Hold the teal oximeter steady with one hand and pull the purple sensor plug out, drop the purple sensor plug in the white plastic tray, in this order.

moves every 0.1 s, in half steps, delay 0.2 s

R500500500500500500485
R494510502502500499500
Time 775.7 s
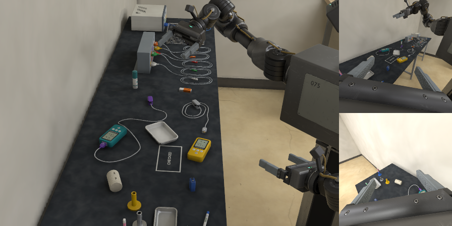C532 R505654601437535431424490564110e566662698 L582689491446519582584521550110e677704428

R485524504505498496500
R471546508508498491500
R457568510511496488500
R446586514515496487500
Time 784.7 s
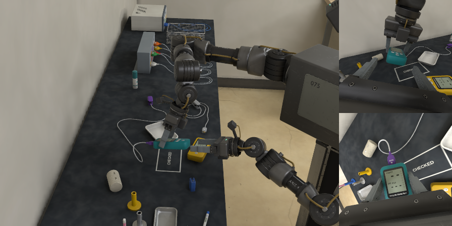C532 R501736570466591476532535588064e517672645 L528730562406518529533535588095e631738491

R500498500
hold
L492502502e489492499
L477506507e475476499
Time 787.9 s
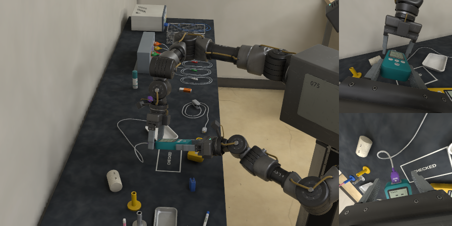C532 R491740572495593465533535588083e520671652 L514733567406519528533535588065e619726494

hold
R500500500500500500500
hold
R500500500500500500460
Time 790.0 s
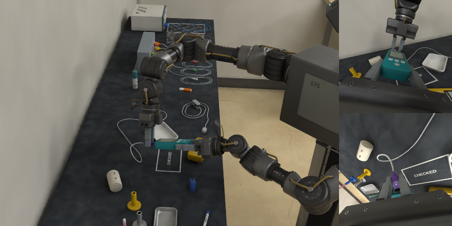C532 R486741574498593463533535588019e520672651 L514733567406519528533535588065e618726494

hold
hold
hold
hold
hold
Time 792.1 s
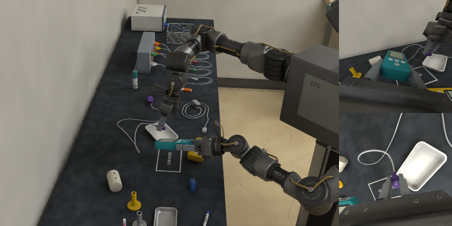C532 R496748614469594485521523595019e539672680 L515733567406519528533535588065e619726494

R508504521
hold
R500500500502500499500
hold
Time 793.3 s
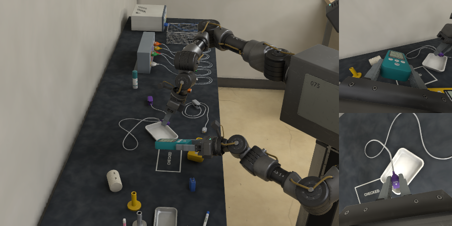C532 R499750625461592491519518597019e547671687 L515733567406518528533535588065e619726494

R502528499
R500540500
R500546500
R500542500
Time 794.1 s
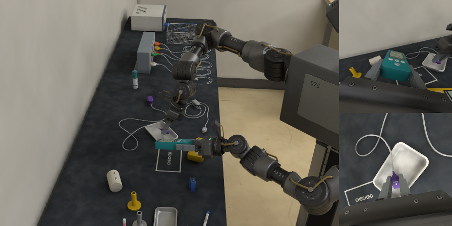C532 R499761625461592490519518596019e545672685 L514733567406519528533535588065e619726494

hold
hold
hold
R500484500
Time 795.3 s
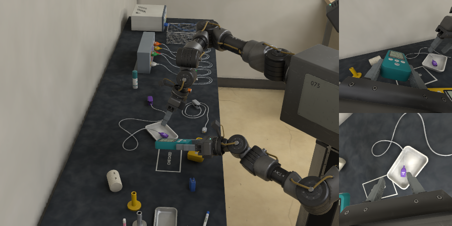C532 R501742618462592488520521596066e543671684 L515733567406518528533535588065e619726494

R509476445495504497500e465478458
R508476456496504499500e473472464
R509480458496502499500e475476465
R507482452495502497500e475476464
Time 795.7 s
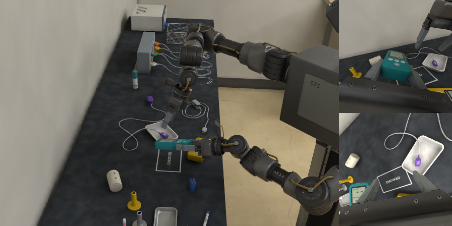C532 R503735603463592485525526593092e533669673 L514733566406519528533535588065e619726494

R509474431493504496500e467456445
R512466413491506496500e463438430
R516462410489506497500e470430425
R516466418491506496500e478434429
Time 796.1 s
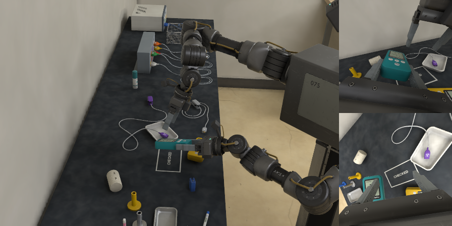C532 R504731592464592482528529592092e527663664 L515733567406519528533535588065e619726494

R511474438493506496500e486448446
R505484461e492470465
R503492482e496486487
R501498496498500501500
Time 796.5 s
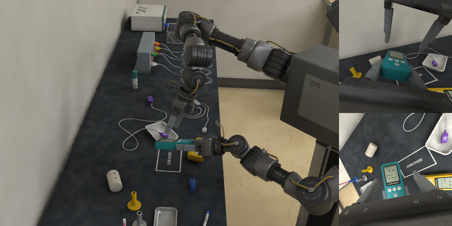C532 R507724576465591478533534588092e522649649 L515733566406518528533535588065e619726494

hold
hold
R496514495
R489530491
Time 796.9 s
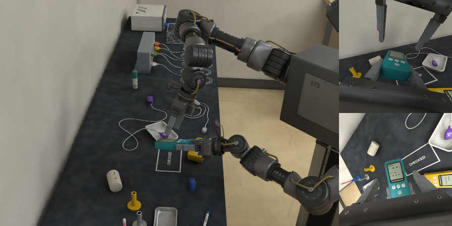C532 R507723574466591477534535587092e521648647 L515733567406518528533535588065e619726494

R482544489
R482550487
R484546488
R487536491
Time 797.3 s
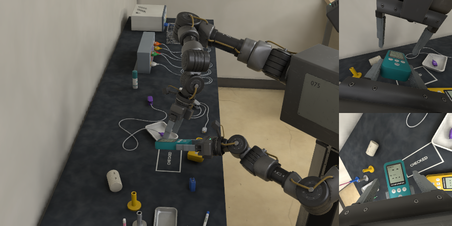C532 R505728572466591477534535588092e520650645 L515733566406518528533535588065e619726494

R494520495
R499506498
hold
R500498500500500500460
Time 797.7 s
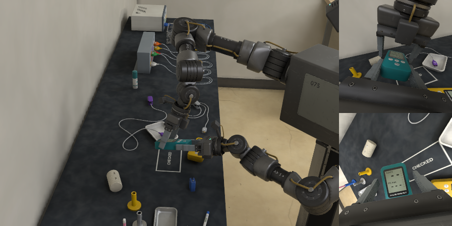C532 R502736570466591477534535588092e518654643 L515733567406519528533535588065e619726494

R500500500500500500460
R502500499500500500460
hold
R502498499500500500460
R500498500500500500460
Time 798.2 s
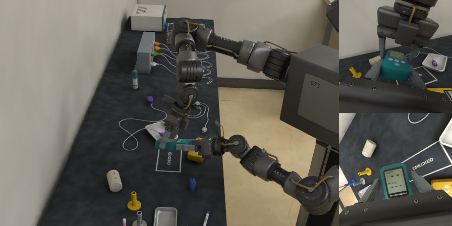C532 R502737570466591477534535587076e518655643 L515733567406518528533535588065e619726494

R500498500500500500490 L502498499500500500530
R500500500500500500490
R500500500500500500490
hold
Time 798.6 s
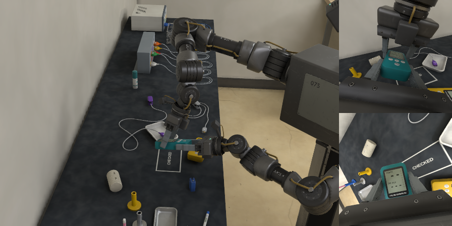C532 R502736570466591477534535587064e518655643 L515733567406519528533535588065e619726494

hold
hold
L502500499
L513498496
R500498500500498500500 L529494492
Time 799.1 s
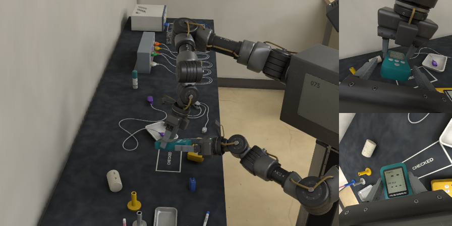C532 R502737570466591477534535587064e518655643 L515733567406519528533535588095e619726494

R493498506501494502500 L549490484
R483500513503488503500 L567486479
R469502522504480505500 L575486478
R456504527504472507500e517512543 L571486479
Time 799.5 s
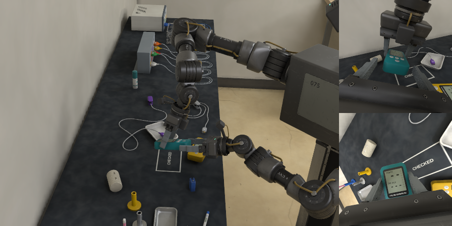C532 R501737570466591477532535588064e518655644 L520732565406519528533535588095e621727490

R448506536506468507500e519516551 L554490484e516498462
R444506537507466508500e520520546 L537492489e501482468
R442506538507464508500 L517496495e497482482
R442506538507464508500 Le498492492
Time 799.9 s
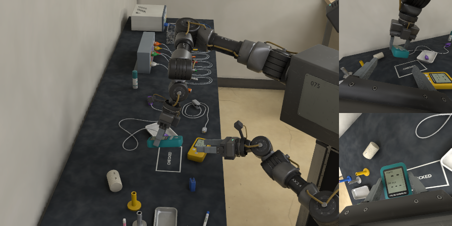C532 R493738576467591474513532594064e521658652 L535729561406519528533535588095e626729480

R444506537507464508500
R445506539507464510500
R446506536507466510500e506522515 L502498499
R446506536507464508500e505514511
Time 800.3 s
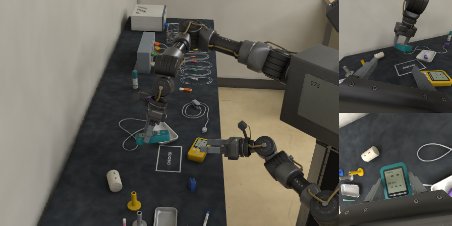C532 R480740584469590470486527595064e525662660 L537729560406519528533535588095e626727478

R445506539507464508500
R442504538507464510500
R444506537509466510500
R446506536509464508500
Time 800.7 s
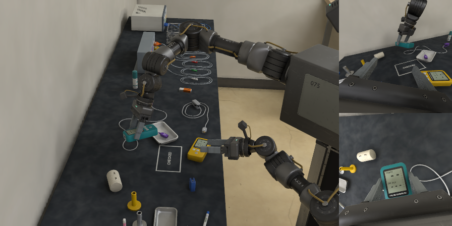C532 R468742592472590466460521589064e526665662 L537729560406519528533535588095e626727478

R446506536507464508500
R444506537507464510500
R445506539509466510500
R447508538509466508500
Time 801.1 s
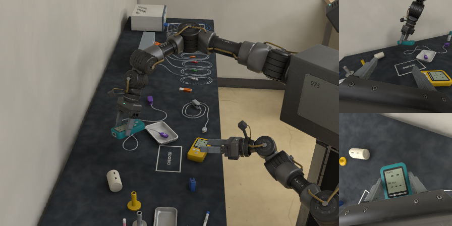C532 R456743600475590464436513576064e524665658 L537729560406519528533535588095e626727478

R444508537509464508500e470514440
R447516534507466508500
R460544528506476507500
R474566518504486507500
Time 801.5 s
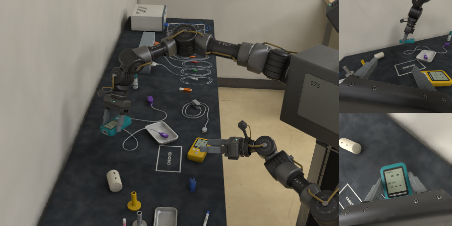C532 R444745608479590462418505557064e519666648 L537729560406518528533535588095e626727478

R488566510503494503500
R497552505
R502538501
R502528501
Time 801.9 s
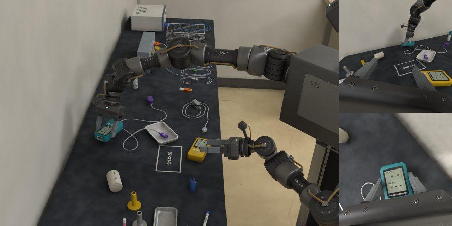C532 R438757612481591462411500546064e515675637 L537729560406519528533535588095e626727478

R502512499
R502502499
hold
hold
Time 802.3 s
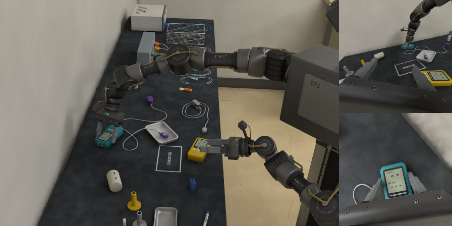C532 R438763612481591463411500546064e515679636 L537729560406519528533535588095e626727478

R502500499500500500527
hold
hold
hold
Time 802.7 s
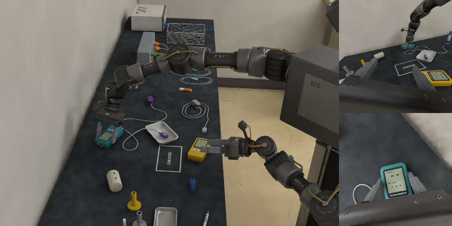C532 R438764612480590462411500546064e515679637 L537729560406518528533535588095e626727478

hold
hold
R501490504
R504476507
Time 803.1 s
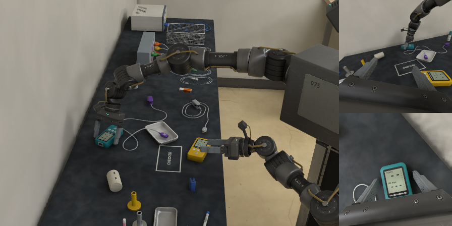C532 R438764612480591462411500546091e515679636 L537729560406518528533535588095e626727478

R508456512
R510432520
R514418525
R514412525e511458530
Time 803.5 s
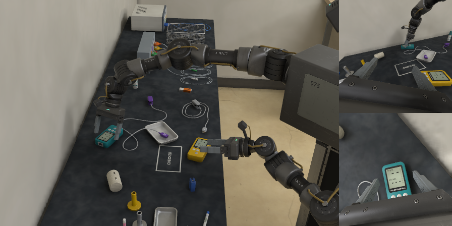C532 R439757614480591463411500546091e516675639 L537729560406518528533535588095e626727478

R512426521e509466522
R508446514
R506468507
hold
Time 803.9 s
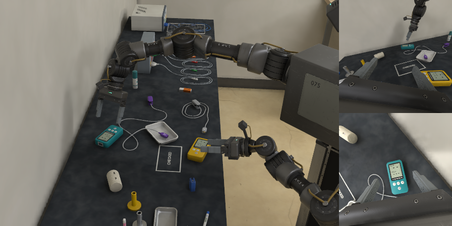C532 R441741619480591462411500546091e518666647 L537729560406518528533535588095e626727478

hold
R500500500
hold
hold
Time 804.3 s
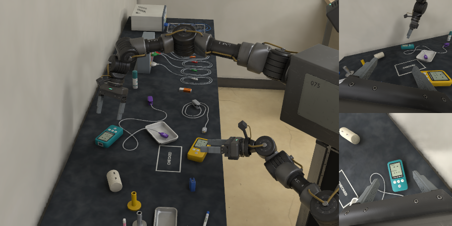C532 R442738619481591463411500546091e519664648 L537729560406518528533535588095e626727478

hold
hold
hold
hold
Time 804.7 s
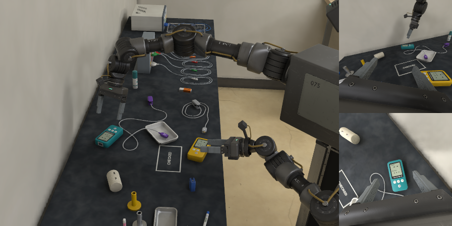C532 R442738619481591463411500546091e519664648 L537729560406518528533535588095e626727478

hold
hold
hold
hold
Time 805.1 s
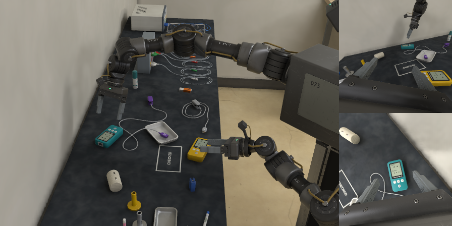C532 R442738619481591463411500546091e519664648 L537729560406518528533535588095e626727478

done
